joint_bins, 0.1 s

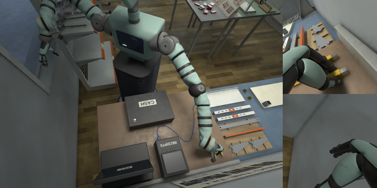R joints 33 127 -31 127 106 -43 50, 413 -391 283, 0 0 -100, 100 0 0, 81, tips 13 -10 103, 18 89 104, 3 90 105. L joints 40 65 -40 35 64 -83 151, 421 752 15, 24 22 -94, 67 -74 0, 7, tips 12 -28 105, 18 -47 106, 4 -49 105. Torso joints 241. Base. Camera 714 367 926, -45 -20 -87, -44 90 2

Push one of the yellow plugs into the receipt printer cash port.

128 128 128 128 128 128 128 255 128 128 128 128 128 128 128 128 128 128 128 128 128 128 128 128 0 128 128 128 128 128 128 128 128 128 128 128 128 128
